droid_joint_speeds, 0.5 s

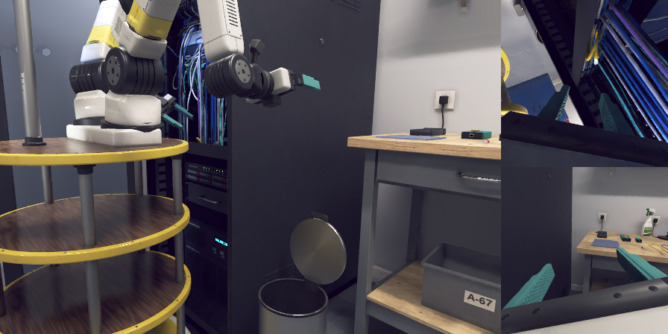R joints 85 26 -1 132 84 87 -4, 369 -480 1041, 98 17 -7, 18 -94 28, 110. L joints 37 24 -2 144 71 57 -36, 419 139 952, 38 -79 -48, 78 0 62, 53. Camera -313 -1053 988, 67 73 -16, 74 -68 1

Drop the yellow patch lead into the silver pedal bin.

[0.00, 0.00, 0.00, 0.00, 0.00, 0.00, 0.00, 0.00, 0.02, 0.04, 0.00, 0.03, 0.22, -0.22, -0.50, 0.55]
